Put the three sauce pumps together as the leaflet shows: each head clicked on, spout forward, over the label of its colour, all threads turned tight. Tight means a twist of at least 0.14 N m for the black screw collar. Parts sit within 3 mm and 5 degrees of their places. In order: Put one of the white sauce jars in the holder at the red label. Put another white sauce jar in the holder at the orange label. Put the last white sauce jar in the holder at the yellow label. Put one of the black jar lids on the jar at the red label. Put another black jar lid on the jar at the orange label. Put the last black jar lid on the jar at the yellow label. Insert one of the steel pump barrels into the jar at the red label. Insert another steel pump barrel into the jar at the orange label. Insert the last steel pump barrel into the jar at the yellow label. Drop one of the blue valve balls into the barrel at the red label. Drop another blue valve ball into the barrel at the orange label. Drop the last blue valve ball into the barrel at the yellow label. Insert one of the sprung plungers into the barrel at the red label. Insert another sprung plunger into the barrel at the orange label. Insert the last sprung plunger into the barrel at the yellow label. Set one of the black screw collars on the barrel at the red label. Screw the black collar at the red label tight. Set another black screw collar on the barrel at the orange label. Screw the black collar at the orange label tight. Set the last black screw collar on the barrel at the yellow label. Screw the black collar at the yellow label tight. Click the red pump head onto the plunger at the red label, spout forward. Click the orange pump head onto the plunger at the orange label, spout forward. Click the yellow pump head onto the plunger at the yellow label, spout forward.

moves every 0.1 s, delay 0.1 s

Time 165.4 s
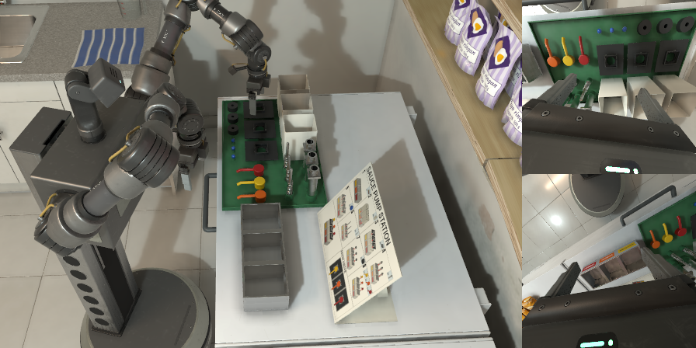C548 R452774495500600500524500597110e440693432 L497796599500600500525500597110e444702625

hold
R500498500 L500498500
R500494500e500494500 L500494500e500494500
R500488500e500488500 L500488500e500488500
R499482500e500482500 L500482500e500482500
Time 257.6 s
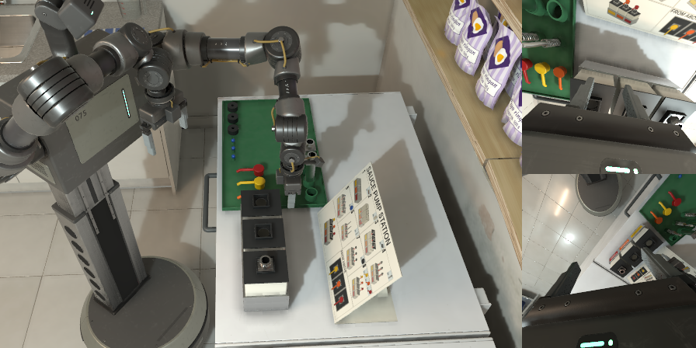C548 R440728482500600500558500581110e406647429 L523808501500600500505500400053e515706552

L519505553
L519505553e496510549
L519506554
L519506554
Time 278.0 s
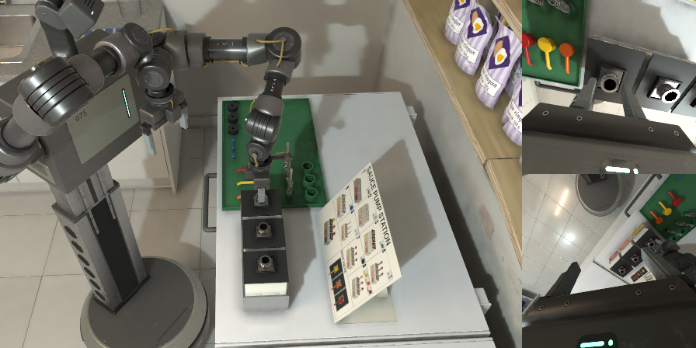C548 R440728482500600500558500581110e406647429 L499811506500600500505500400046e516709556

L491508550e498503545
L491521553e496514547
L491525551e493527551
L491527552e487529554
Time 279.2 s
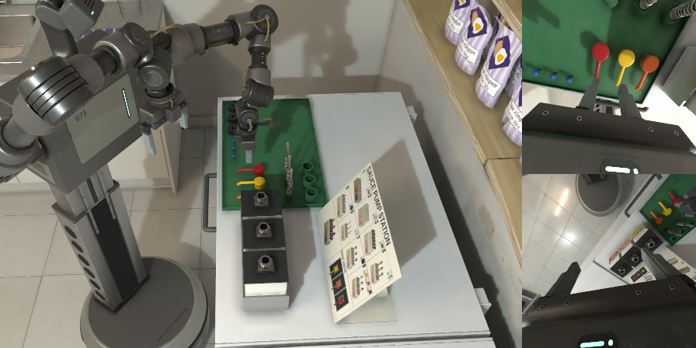C548 R440728483500600500558500581110e406647429 L488833569500600500505500400036e497726617

L472526543
L472524538
L477519531
L485511519
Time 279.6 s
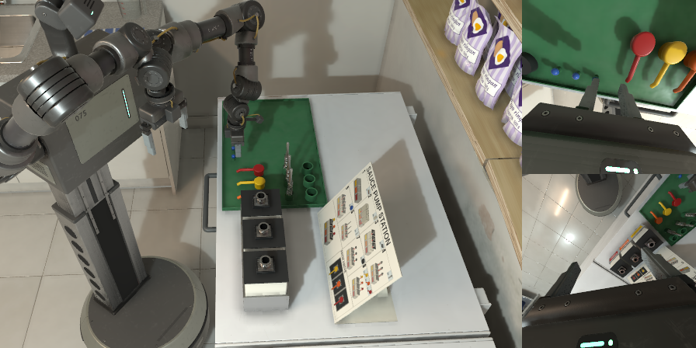C548 R440728482500600500558500581110e406647429 L477843587500600500505500400036e487727629

L493505508
hold
hold
hold
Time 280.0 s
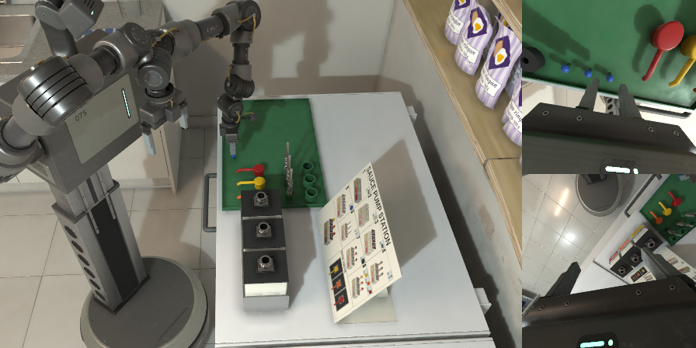C548 R440728482500600500558500581110e406647429 L473847592500600500505500400036e484727631

hold
L500511500e502509496
L500522500e505517492
L499525500
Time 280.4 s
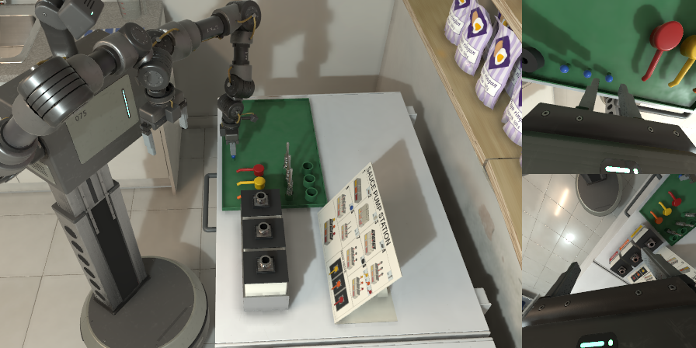C548 R440728482500600500558500581110e406647429 L474848591501600500505500400036e485728630

L501519499
L500510500
hold
hold
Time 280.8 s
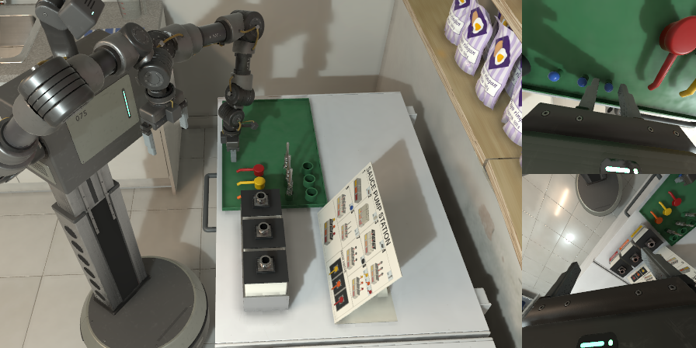C548 R440728482500600500558500581110e406647429 L474856591500600500505500400036e487734627

L499499500500500500477
hold
hold
hold
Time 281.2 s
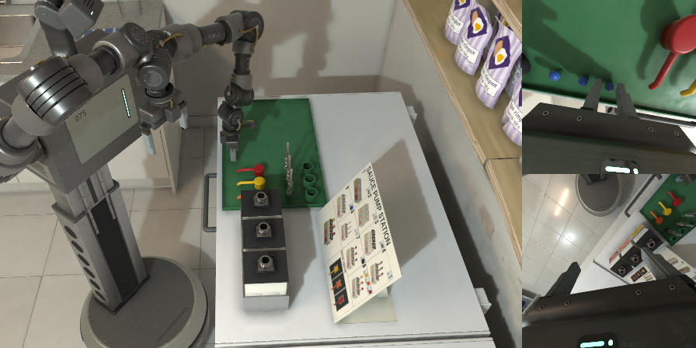C548 R440728482500600500558500581110e406647429 L473856591500600500505500400020e487734627

L500500500
hold
hold
L501489497
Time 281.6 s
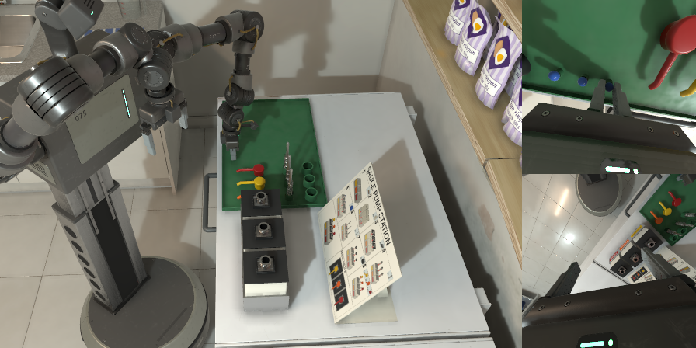C548 R440728482500600500558500581110e406647429 L473856591500600500505500400015e487734627

L504477492
L509469479
L514468465
L518469457
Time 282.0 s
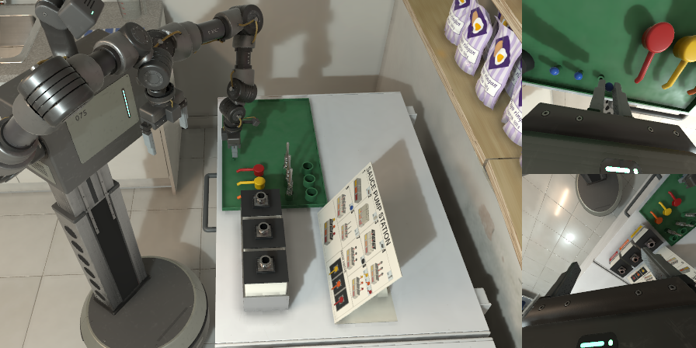C548 R440728483500600500558500581110e406647429 L476846586500600499505499400015e486730629

L520472454
L520473452
L519474453
L517473452e531497458
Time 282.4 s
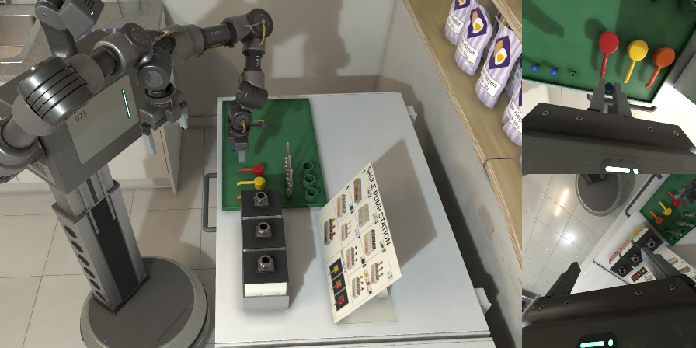C548 R440728482500600500558500581110e406647429 L483836569500600500505500400015e494731620

L514474452
L513473451
L511474451
L510474450e523485447
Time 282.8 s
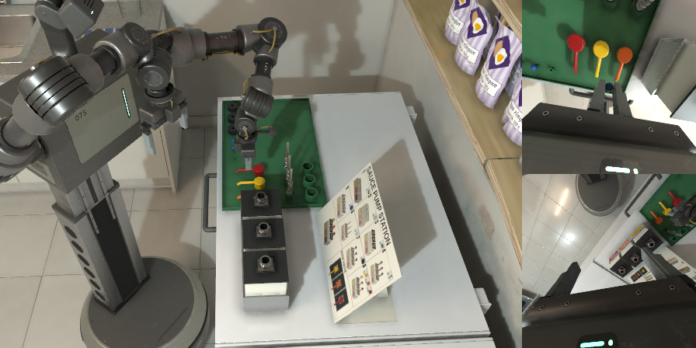C548 R440728482500600500558500581110e406647429 L489825550500600500505500400015e506729602

L508474450e521476444
L507473450e517469442
L506474450e512471445
L506478448
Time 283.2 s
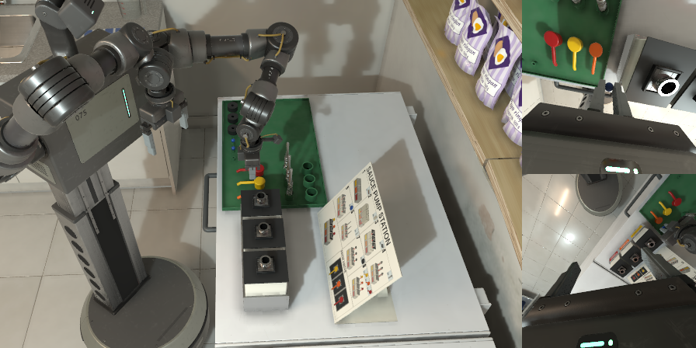C548 R440728482500600500558500581110e406647429 L493813526500600500505500400015e514720579

L506482447e504479448
L507488445e500479444
L508493444
L507497444
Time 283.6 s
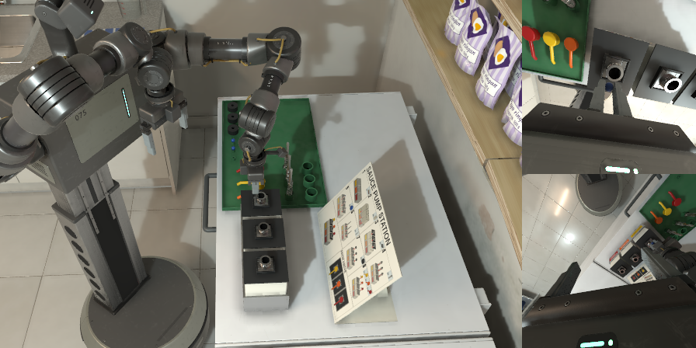C548 R440728482500600500558500581110e406647429 L495806504500600500505500400015e516711557

L506498444
L507499444
L507498444
L507498444
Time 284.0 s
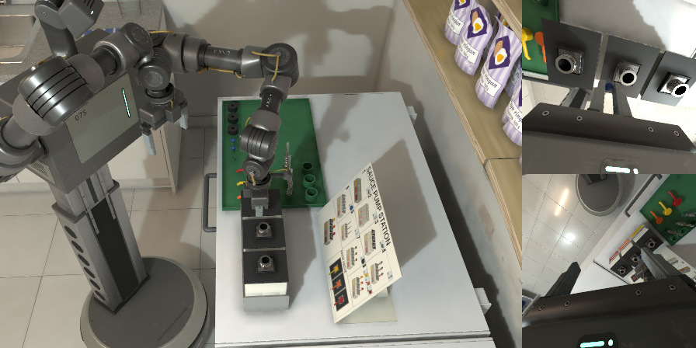C548 R440728482500600500558500581110e407647429 L498806481500600500505500400015e513710536

L507498444
L507499443
L507499445
L506499454
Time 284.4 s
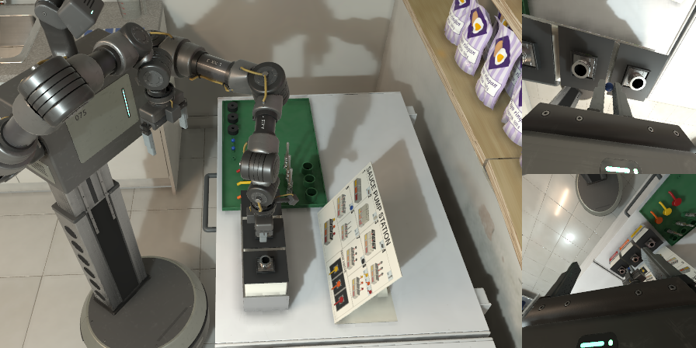C548 R440728482500600500558500581110e407647429 L501805457500600500505500400015e505712516

L505499467
L503499483
L501499494
hold
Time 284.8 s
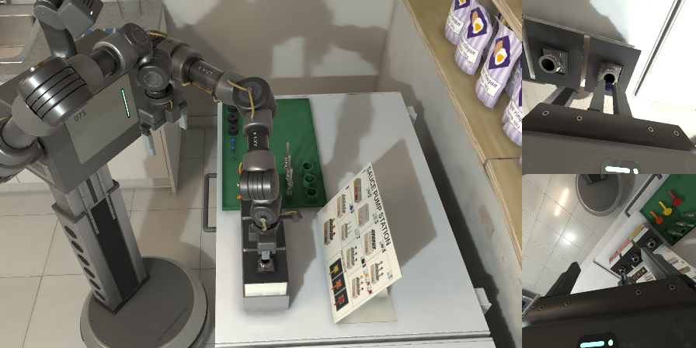C548 R440728482500600500558500581110e407647429 L502805445500600500505500400015e496713502

hold
hold
L500500500
L500503500
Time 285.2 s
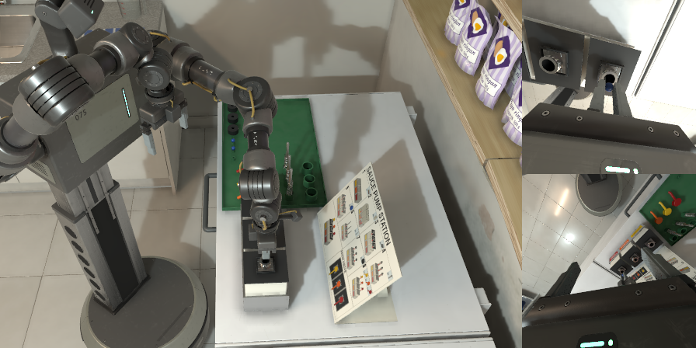C548 R440728482500600500558500581110e407647429 L502805445500600500505500400015e496713502

L500510500
L500515500
L500516500
L500512500
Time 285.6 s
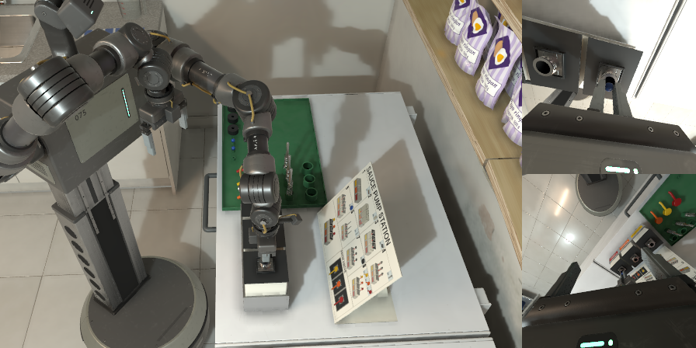C548 R440728482500600500558500581110e407647429 L502809445500600500505500400015e496715502

L500506500
hold
hold
hold
L500500500500500500511
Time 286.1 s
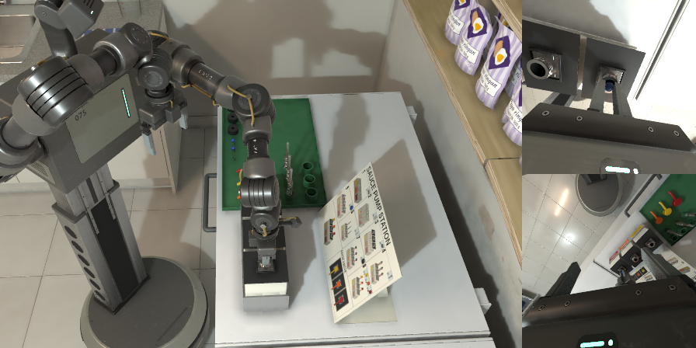C548 R440728482500600500558500581110e407647429 L502811445500600500505500400015e495718501

hold
hold
hold
L499493502
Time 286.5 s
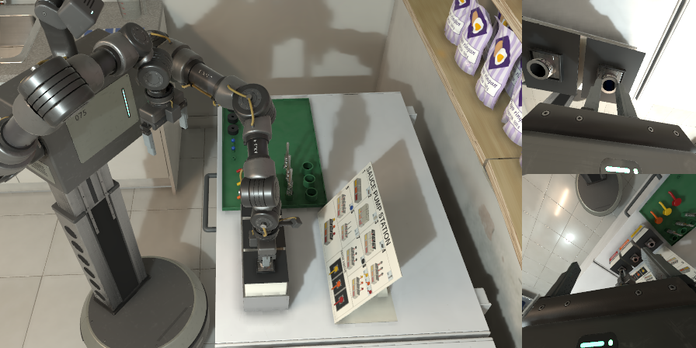C548 R440728482500600500558500581110e407647429 L503811445500600500505500400026e495718501

L499480505e505483507
L498475518e513476519
L496480537e524481537
L494490552500500500510e530489550
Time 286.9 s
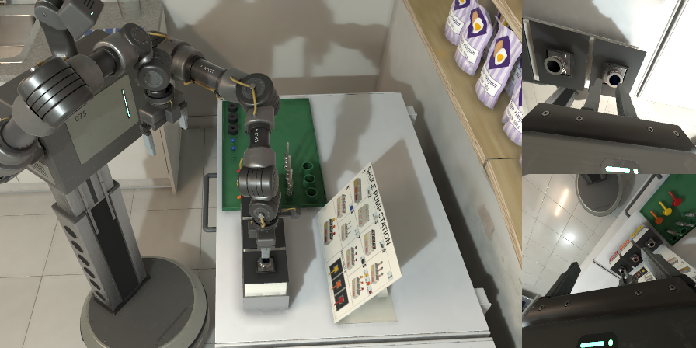C548 R440728482500600500558500581110e406647429 L502804450501600500505500400026e498712505

L493498559
L493503560
L493506560
L492506559
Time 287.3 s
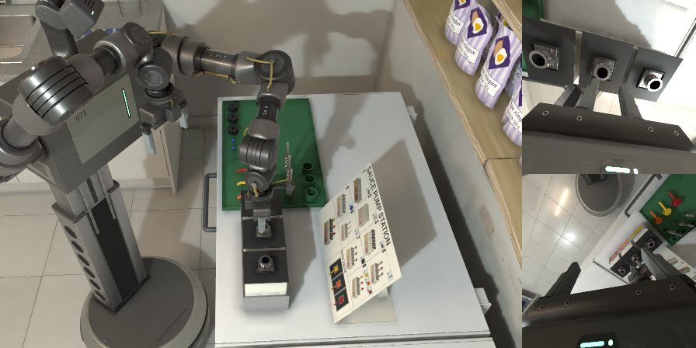C548 R440728483500600500558500581110e406647429 L499803474501600499505499400036e509709526

L492505559
L492506559e509501549
L493506560
L493507559
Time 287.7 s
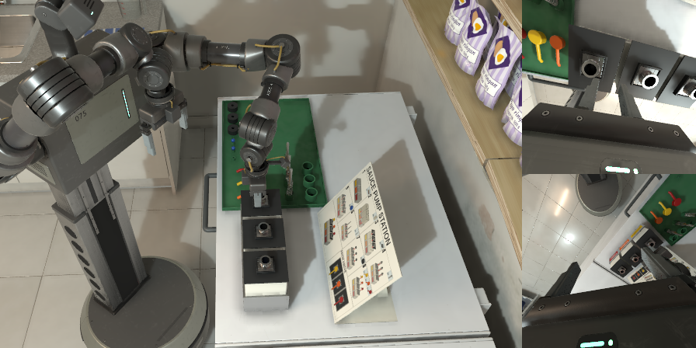C548 R440728482500600500558500581110e406647429 L496806498501600500505500400036e515710547

L493509560
L492512558
L492517557
L493521555
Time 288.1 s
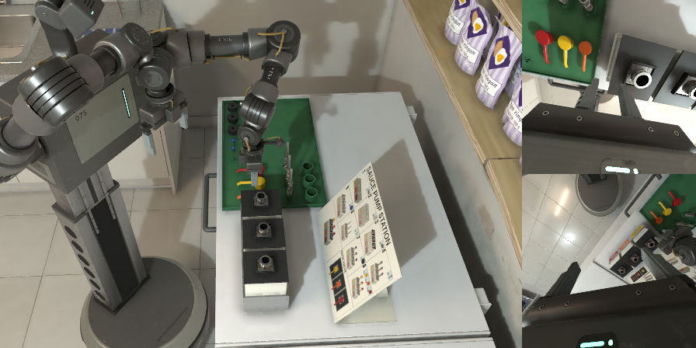C548 R440728482500600500558500581110e406647429 L494810523501600500505500400036e516713570

L493524555e487514553
L493524554
L492524554
L491524554
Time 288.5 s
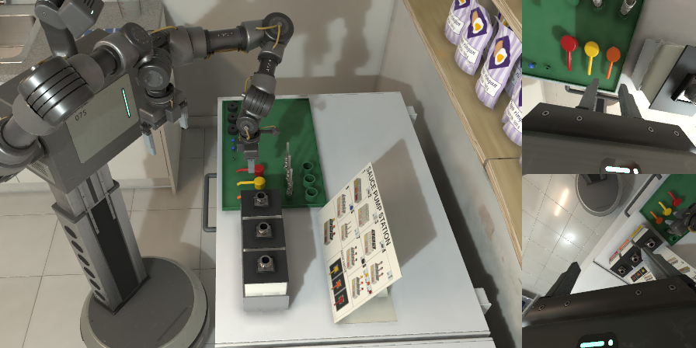C548 R440728482500600500558500581110e406647429 L491820545500600500505500400036e511720592

L489524554
L486524553
L484524553
L483524551
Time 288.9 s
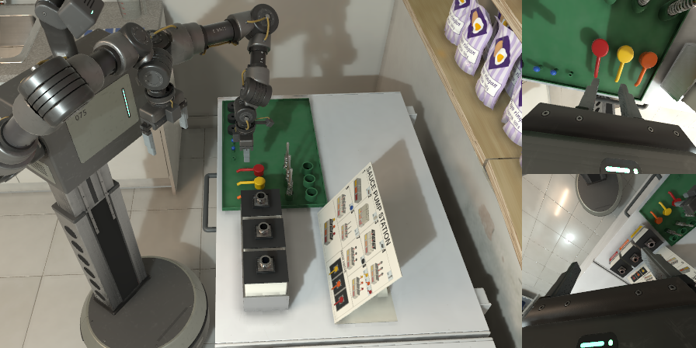C548 R440728482500600500558500581110e407647429 L486830568500600500505500400036e499725615

L481524550
L480524550
L479524550
L481521546
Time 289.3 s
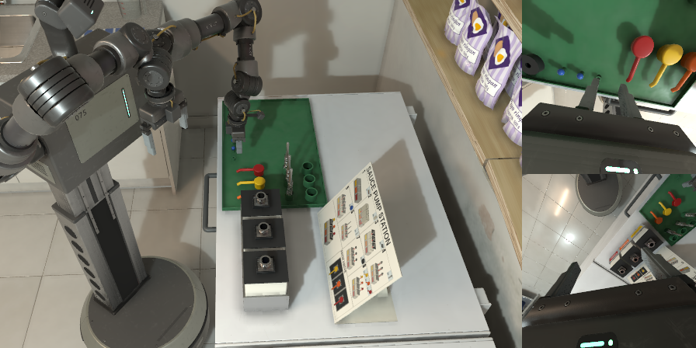C548 R440728482500600500558500581110e407647429 L479840589500600500505500400036e485724631

L484517537
L490511524
L495505510
hold
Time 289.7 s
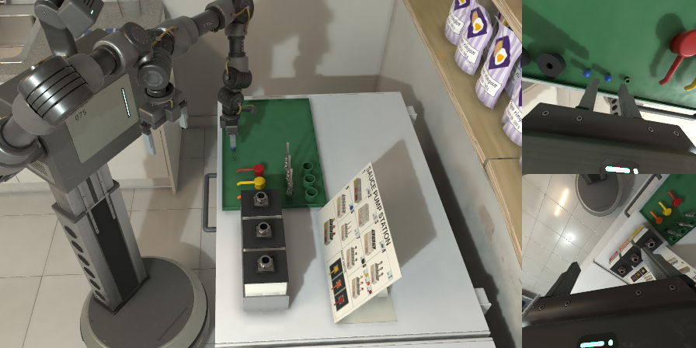C548 R440728483500600500558500581110e407647429 L473847603500600500505500400036e478723636

hold
hold
hold
L500511500
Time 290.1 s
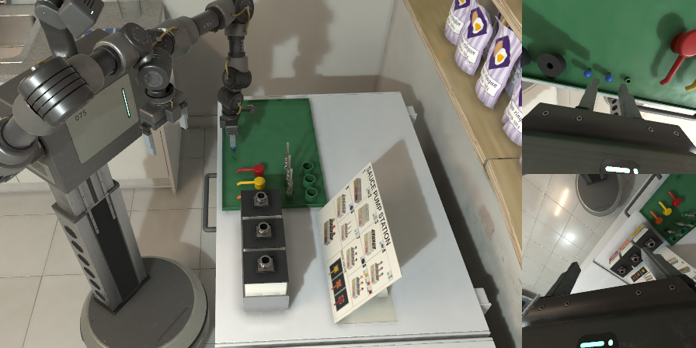C548 R440728482500600500558500581110e407647429 L473847603500600500505500400036e478723636

L500522500
L500524501
L501519500e507514492
L500510500
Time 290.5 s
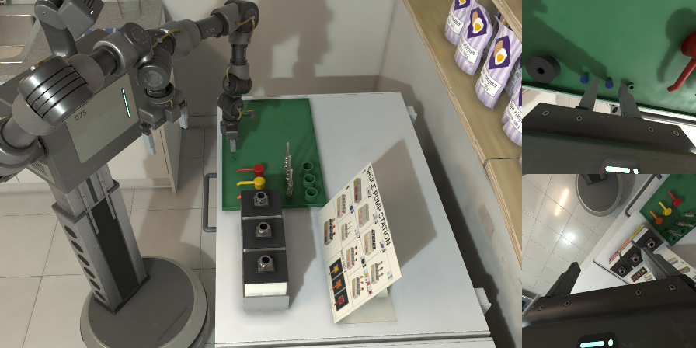C548 R440728482500600500558500581110e406647429 L473854603500600500505500400036e483727632

L498503500
hold
L499499500500500500477
L500500500
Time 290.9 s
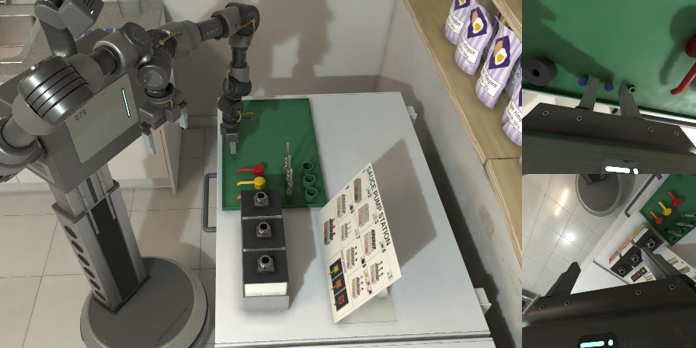C548 R440728483500600500558500581110e407647429 L473856603501600500505500400036e483730631

hold
hold
hold
hold
